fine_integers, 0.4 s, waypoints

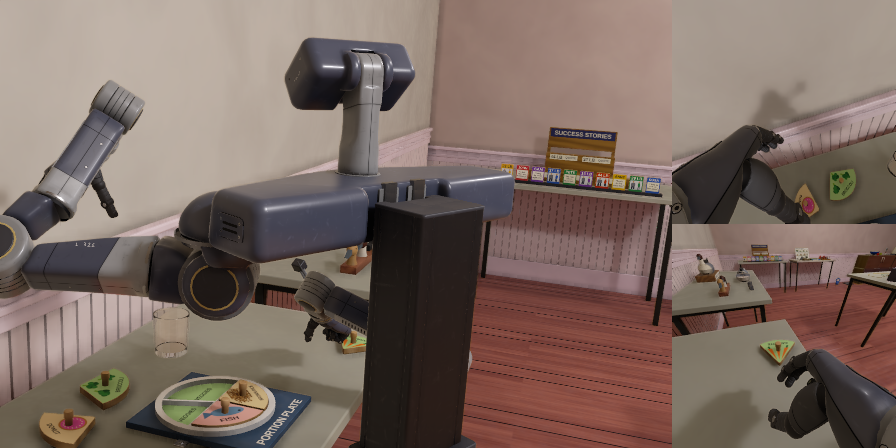R 438 -310 88, 57 -5 -82, -12 -99 -2, 39, tips 15 20 124, 24 73 125, 6 74 125, -10 40 66, -22 39 59. L 495 230 434, 20 -26 -94, -80 -60 0, 96, tips 15 12 123, 21 -106 124, 4 -106 125, -13 -107 122, -28 -104 102. Base. Camera -729 762 716, 71 -67 -22, -68 -73 5
43789,-30966,8838,29694,-1802,9452,3889,1485,1980,12434,2386,7347,12527,617,7391,12549,-977,4034,6601,-2151,3940,5924,49454,22976,43444,26444,-13264,4466,9600,1506,1197,12309,2110,-10567,12423,398,-10621,12529,-1254,-10687,12155,-2815,-10439,10221,0,0,0

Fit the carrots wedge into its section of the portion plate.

47240,-46595,6932,27739,-7359,8543,3885,1496,1921,12403,2406,7385,12546,614,7406,12521,-978,4033,6608,-2149,3951,5902,49479,22940,43441,26444,-13263,4463,9600,1506,1197,12309,2110,-10567,12423,398,-10621,12529,-1254,-10687,12155,-2815,-10439,10221,0,-1,1
